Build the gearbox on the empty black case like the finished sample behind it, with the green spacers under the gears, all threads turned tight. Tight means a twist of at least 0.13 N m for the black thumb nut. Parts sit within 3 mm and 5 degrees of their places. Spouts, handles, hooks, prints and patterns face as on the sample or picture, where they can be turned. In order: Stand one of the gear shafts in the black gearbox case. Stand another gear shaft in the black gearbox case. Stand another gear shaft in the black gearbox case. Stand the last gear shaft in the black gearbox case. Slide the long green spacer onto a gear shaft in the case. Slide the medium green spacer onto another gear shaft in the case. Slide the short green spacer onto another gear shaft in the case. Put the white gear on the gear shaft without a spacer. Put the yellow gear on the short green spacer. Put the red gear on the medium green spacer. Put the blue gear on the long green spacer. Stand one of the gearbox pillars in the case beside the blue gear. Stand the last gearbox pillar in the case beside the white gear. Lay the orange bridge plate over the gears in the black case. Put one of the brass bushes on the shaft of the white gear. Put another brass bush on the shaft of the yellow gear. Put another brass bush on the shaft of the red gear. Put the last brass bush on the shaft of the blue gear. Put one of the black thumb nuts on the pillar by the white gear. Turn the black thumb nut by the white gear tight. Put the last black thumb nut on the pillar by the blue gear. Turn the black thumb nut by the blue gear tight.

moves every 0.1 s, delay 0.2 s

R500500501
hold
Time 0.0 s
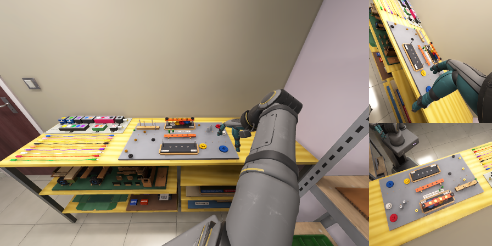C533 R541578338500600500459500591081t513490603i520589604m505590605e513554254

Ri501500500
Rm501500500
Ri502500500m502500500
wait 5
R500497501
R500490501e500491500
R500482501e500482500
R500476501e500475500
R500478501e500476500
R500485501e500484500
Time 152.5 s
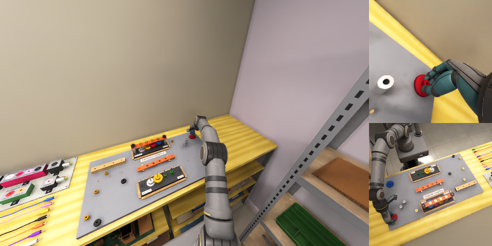C533 R516647432500600500477500597011t512527605i520549606m505550605e527587330

R496475492
R493472486500499500500
R490470479t502509498i499493498m500497499
R488471473500498500500
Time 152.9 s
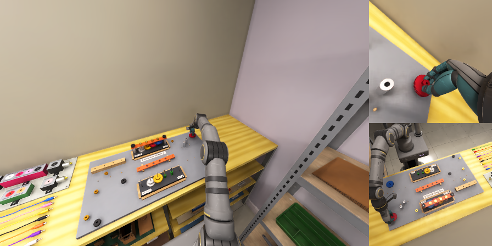C533 R515640429500600500477500597011t512527605i520550606m505549605e526582327

R485477466500498500500
R481484460500497500500t502510497
R477490452500496500500t502511497
R474492446499496500500t502512496i498492497m500496498
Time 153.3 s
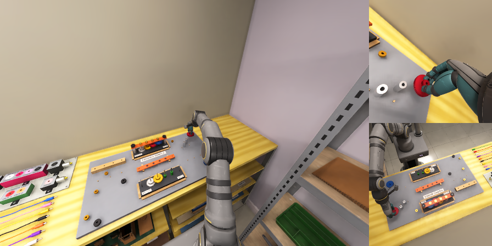C533 R510632419500600501475500597011t512526605i521549606m505550605e525570317

R473492441499496500500
R472492440499496500500
R472492439499495500500
R471492439499495500500
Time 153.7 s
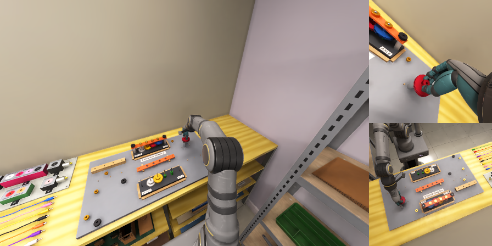C533 R500629400500600501470499596010t512527605i521549606m505549605e523558301

R471493439499495500500
R471492440499495500500
R471493440499496500500
R471492440499496500500
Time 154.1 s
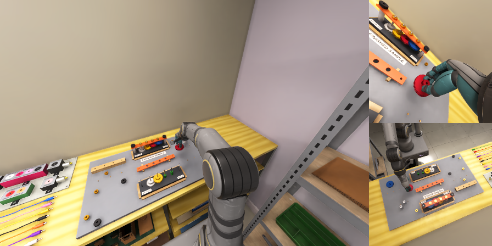C533 R490626379500600501465499594010t512527605i521549606m505549605e520552284

R472494441499496500500
R473496443499495500500
R477498451499496500500
R481500461499497500500
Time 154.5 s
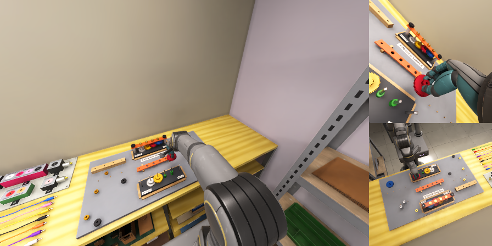C533 R480624358500600501460499592010t512527605i521549606m505549605e519551266

R487503474
R492506484
R496505492499499500500
hold
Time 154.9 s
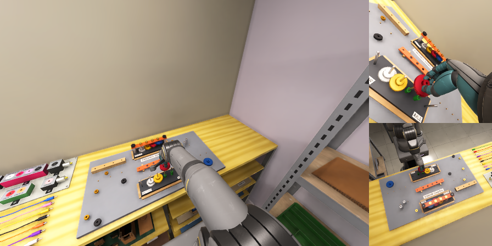C533 R475625347500600500458500591010t512527605i521549606m505549605e519553257

hold
hold
R500503501500500501500
R501507502
R501509502
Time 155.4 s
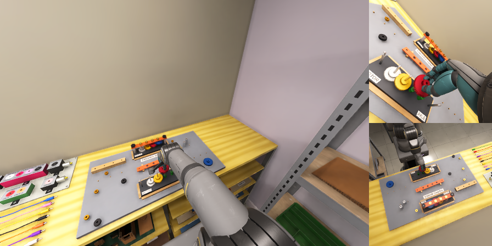C533 R474626346500600500457500591010t512527605i521549606m505549605e520553257

R501508501
R500505501
hold
hold
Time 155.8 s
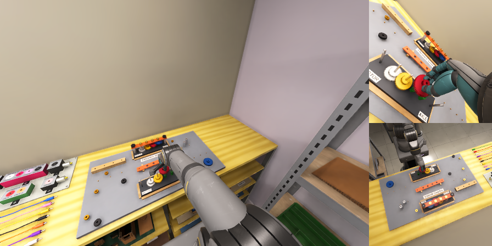C533 R474628346500600500457500591010t512527605i521549606m505549605e520552258

hold
R500506500t503512497i497491497m500497499
R501513500
R501520500
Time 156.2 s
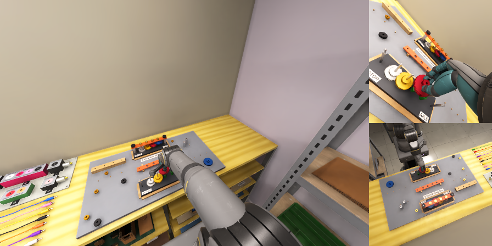C533 R474629346500600500458500591010t513527605i521549606m505549605e519552259

R501522501
R500520501
R500515501
R500508500
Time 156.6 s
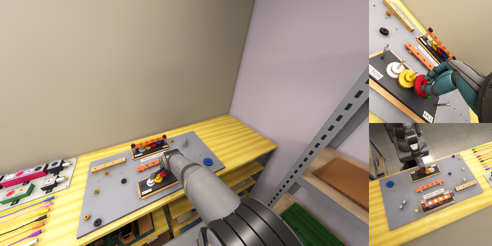C533 R475635346500600500458500591011t514527605i520550606m505550605e519552262

hold
hold
hold
hold
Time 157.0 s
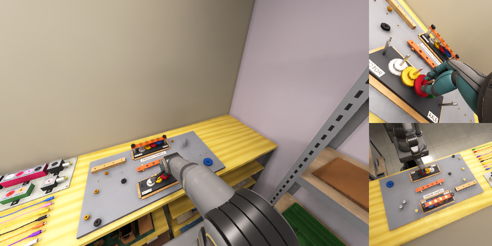C533 R474638346500600500458500591011t513526605i520550606m505550605e519552263

Rt501506499i499495499m500498500
Rt500499500i500499500m500499500
Ri500501500m500501500
Rt500499500i500502500m500502500
Rt500498500i500503500m500503500
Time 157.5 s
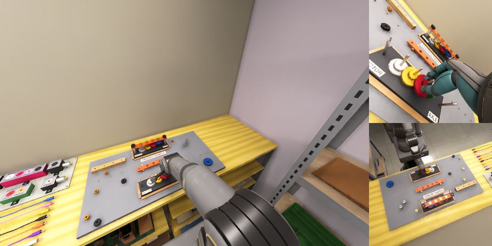C533 R474638346500600500458500591014t513525605i520551607m505550606e519552263

Rt500497500i500503500m500503500
Rt500492499i500510498m500508499
Rt500491499i500512498
Rt500495499i500509499
Rt500499500i500502500
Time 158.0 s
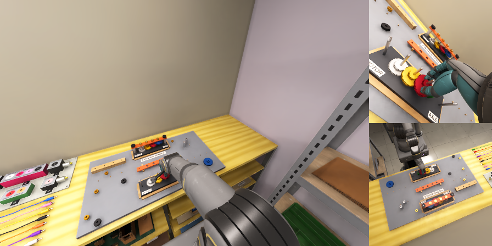C533 R474638346500600500458500591024t513520605i520557606m505556605e519552263

Rt500502500
Ri500497500
R501494501
R502484502
R505474503e501502484
